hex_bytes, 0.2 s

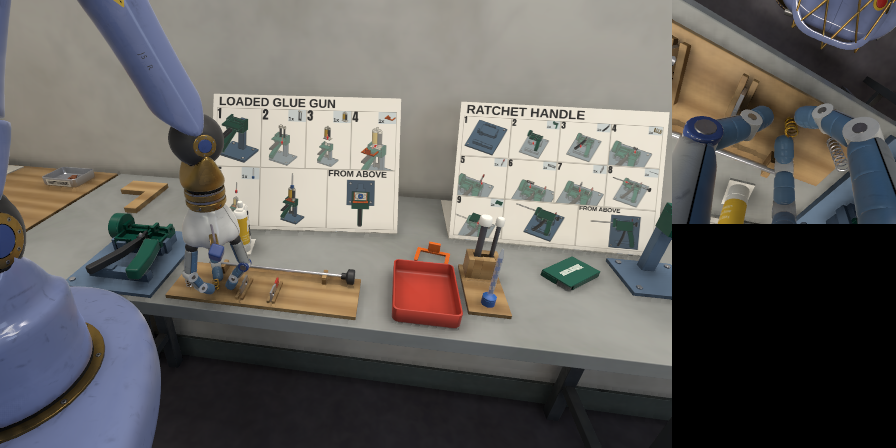R -194 425 529, 0 100 -1, -99 0 15, 22, tips 0 -19 147, 17 10 146, -16 10 147. Base. Camera 443, 1 50 86, 100 -2 0

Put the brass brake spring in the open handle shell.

800800800800800800DD780081C8057E37F27FE81D7F17FE800800800
